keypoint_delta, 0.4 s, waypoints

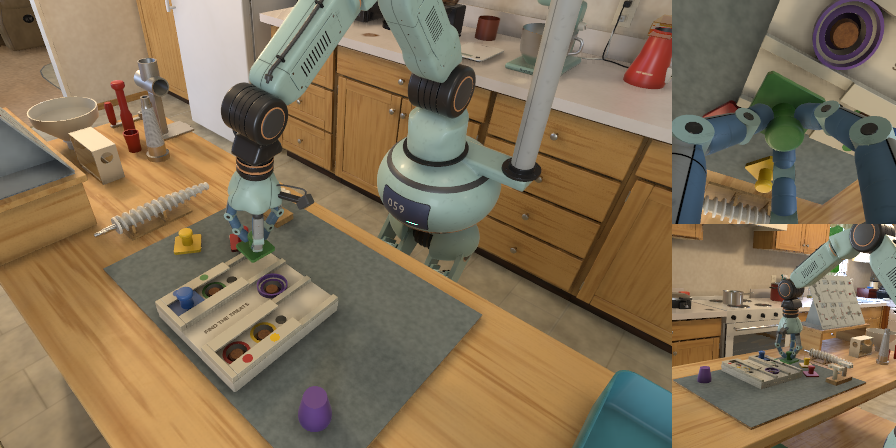R -133 525 637, -9 99 7, -72 -2 -70, 19, tips 0 -18 146, 15 9 147, -15 9 147. Base. Camera 626, 2 61 79, 100 -3 0

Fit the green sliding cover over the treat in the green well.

R496512495486500489509500508t500503499i496498498m504497498 B500500500
